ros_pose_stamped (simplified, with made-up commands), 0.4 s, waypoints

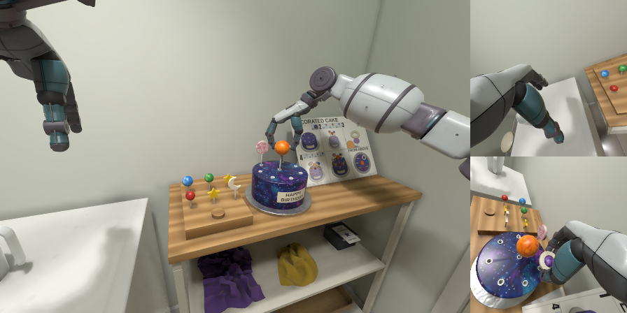R 707 -593 190, 0 -1 -100, 81 58 -1, 49, tips 22 22 153, 30 91 154, 6 92 155. L 694 14 323, 0 0 -100, -100 0 0, 119, tips 21 14 152, 30 -130 154, 6 -130 154. Camera 252 -53 398, 77 -53 -35, -57 -82 0
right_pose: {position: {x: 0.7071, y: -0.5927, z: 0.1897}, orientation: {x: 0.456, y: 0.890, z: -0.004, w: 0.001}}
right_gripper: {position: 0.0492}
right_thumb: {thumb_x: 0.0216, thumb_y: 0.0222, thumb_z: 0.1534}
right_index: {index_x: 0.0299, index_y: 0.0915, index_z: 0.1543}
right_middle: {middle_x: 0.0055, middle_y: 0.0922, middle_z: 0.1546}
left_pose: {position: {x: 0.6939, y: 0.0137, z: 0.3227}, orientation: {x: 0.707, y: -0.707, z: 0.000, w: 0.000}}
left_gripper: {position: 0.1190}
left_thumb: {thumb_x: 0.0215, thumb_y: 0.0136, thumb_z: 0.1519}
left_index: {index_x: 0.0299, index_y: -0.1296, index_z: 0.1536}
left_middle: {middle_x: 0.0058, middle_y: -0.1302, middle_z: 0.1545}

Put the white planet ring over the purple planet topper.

right_pose: {position: {x: 0.7070, y: -0.5928, z: 0.1868}, orientation: {x: 0.456, y: 0.890, z: -0.003, w: 0.001}}
right_gripper: {position: 0.0351}
right_thumb: {thumb_x: 0.0216, thumb_y: 0.0256, thumb_z: 0.1530}
right_index: {index_x: 0.0299, index_y: 0.0895, index_z: 0.1538}
right_middle: {middle_x: 0.0055, middle_y: 0.0907, middle_z: 0.1541}
left_pose: {position: {x: 0.6940, y: 0.0137, z: 0.3227}, orientation: {x: 0.707, y: -0.707, z: 0.000, w: 0.000}}
